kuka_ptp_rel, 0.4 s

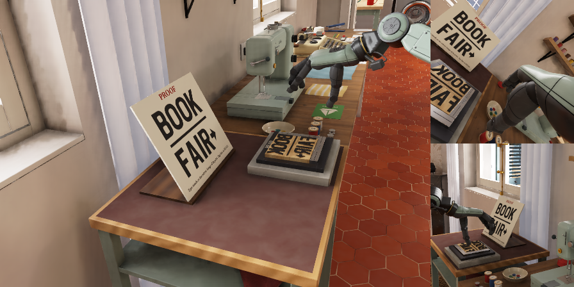R joints 44 7 101 25 -57 -38, 569 -341 147, 29 -20 -94, 93 -18 33, 93, tips 20 -1 149, 24 116 151, 5 107 150, -16 93 145. Torso joints 740. Base. Camera 633 657 484, 20 -88 -44, -98 -19 -6

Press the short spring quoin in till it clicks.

GRIP(115.0)
SET_thumb({thumb_x -0.6, thumb_y -2.6, thumb_z -0.9})
SET_index({index_x 2.8, index_y 1.4, index_z -0.6})
SET_middle({middle_x 0.0, middle_y 2.3, middle_z 0.0})
SET_ring({ring_x 0.0, ring_y 10.3, ring_z -1.4})
